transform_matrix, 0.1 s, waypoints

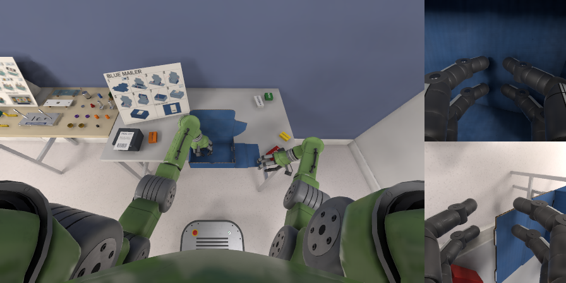R 436 -273 8, -1 63 -78, -2 78 63, 40, tips 18 -28 147, 18 28 146, -18 28 147, -18 -28 147. L 517 35 22, 0 -24 -97, -2 97 -24, 14, tips 18 15 146, 18 -15 147, -18 -15 147, -18 15 147. Base. Head 0 58. Camera 103 -3 794, 53 0 -85, 0 -100 0
right matrix: -1.000 -0.016 -0.011 0.436 -0.020 0.778 0.628 -0.273 -0.002 0.629 -0.778 0.008; gripper: 0.040; thumb: 0.018 -0.028 0.147; index: 0.018 0.028 0.146; middle: -0.018 0.028 0.147; ring: -0.018 -0.028 0.147
left matrix: -1.000 -0.019 0.001 0.517 -0.019 0.970 -0.243 0.035 0.004 -0.243 -0.970 0.022; gripper: 0.014; thumb: 0.018 0.015 0.146; index: 0.018 -0.015 0.147; middle: -0.018 -0.015 0.147; ring: -0.018 0.015 0.147
base: 0.000 0.000 0.000
head: 0.000 1.012

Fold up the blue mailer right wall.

right matrix: -1.000 -0.014 -0.010 0.444 -0.017 0.792 0.611 -0.236 -0.001 0.611 -0.792 0.006; gripper: 0.041; index: 0.018 0.030 0.147
left matrix: -1.000 -0.020 0.004 0.516 -0.020 0.970 -0.244 0.037 0.001 -0.244 -0.970 0.007; gripper: 0.015; middle: -0.018 -0.016 0.147
head: -0.002 1.011
